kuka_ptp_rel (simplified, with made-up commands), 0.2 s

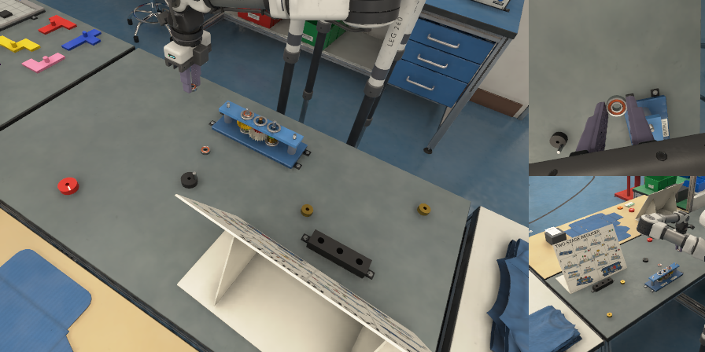R joints -31 104 98 121 82 75 1, 607 -204 127, 0 -2 -100, -100 -2 0, 25. Torso joints 670. Base. Camera 1132 273 662, -56 -26 -79, -52 85 9

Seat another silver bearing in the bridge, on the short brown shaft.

PTP_REL {A1 -9.28, A2 1.38, A3 -1.88, A4 6.25, A5 -0.67, A6 -0.15, A7 2.97}
GRIP(0.0)
